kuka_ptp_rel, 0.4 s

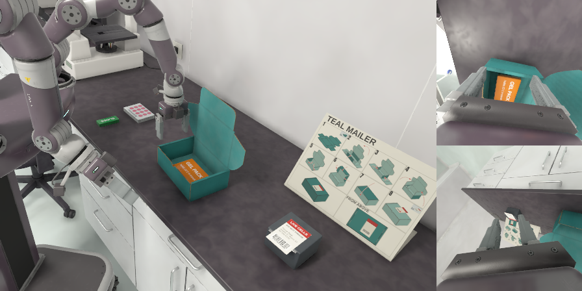R joints 2 7 39 131 0 -48 -45, 438 -204 232, 77 -3 -64, -43 72 -55, 39. L joints 12 37 23 98 1 23 -60, 440 266 123, 0 -1 -100, 74 68 -1, 94. Torso joints 781. Base. Camera 660 -810 838, -3 82 -57, 99 11 10

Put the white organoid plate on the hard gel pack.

R: PTP_REL {A1 -0.02, A2 -0.64, A3 2.28, A4 -1.57, A5 0.03, A6 -0.06, A7 -0.01}
L: PTP_REL {A1 12.34, A2 -3.61, A3 2.06, A4 8.93, A5 -0.16, A6 -7.27, A7 -10.75}
SET_torso({t1 3.8})
